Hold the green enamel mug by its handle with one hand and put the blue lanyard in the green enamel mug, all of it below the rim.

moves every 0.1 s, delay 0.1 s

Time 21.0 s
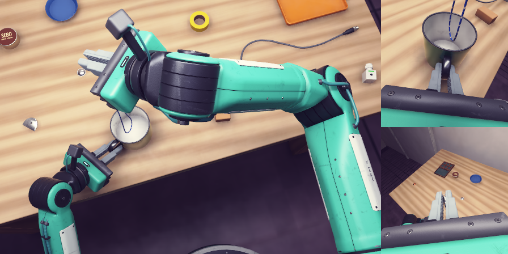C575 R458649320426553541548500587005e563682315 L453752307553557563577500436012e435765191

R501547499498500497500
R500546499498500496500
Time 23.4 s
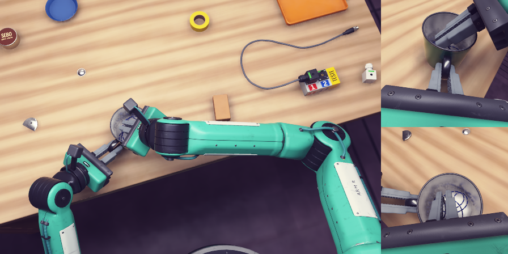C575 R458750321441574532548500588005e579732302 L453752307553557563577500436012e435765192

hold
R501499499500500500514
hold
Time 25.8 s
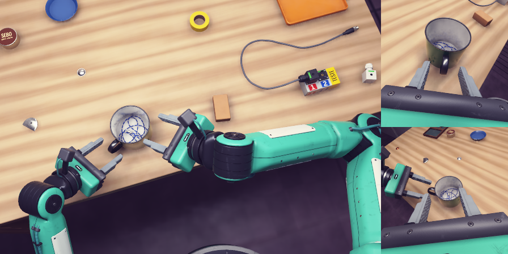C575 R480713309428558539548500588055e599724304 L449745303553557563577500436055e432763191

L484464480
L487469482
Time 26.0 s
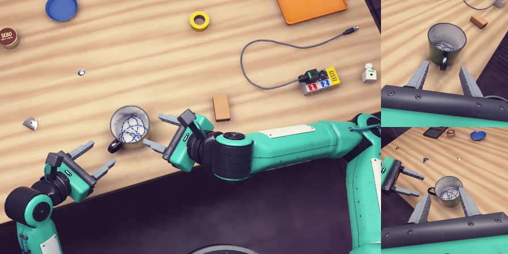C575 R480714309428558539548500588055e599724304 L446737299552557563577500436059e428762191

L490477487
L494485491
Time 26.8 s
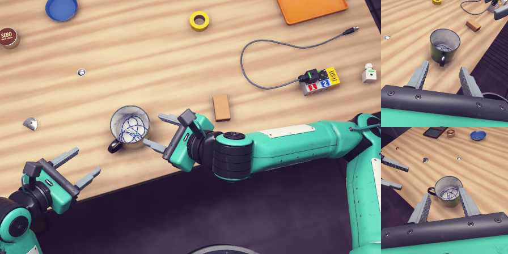C575 R480713309428558539548500588055e599724304 L441727293553557563577500436059e423759192

hold
hold
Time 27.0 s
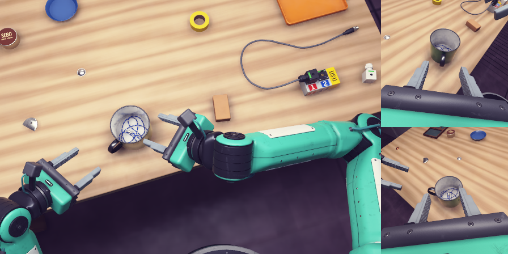C575 R480713309428558539548500588055e599724304 L441727293553557563577500436059e423759192

hold
hold
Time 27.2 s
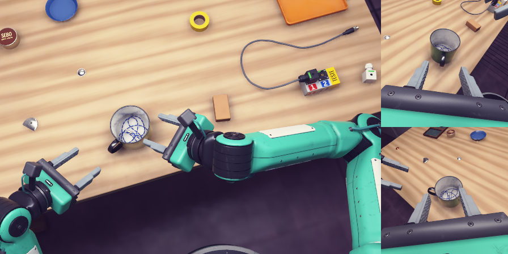C575 R480713309428558539548500588055e599724304 L441727293553557563577500436059e423759192

done
